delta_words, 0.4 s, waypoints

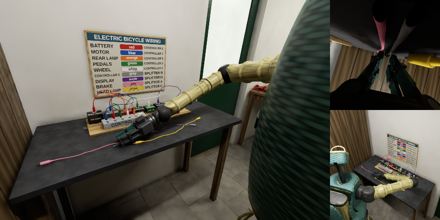R -184 375 570, -79 34 -51, 54 1 -84, 19. Base. Camera 408, 1 37 93, 100 -3 0

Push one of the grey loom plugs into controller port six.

R down 2 away 1 tipaway 0
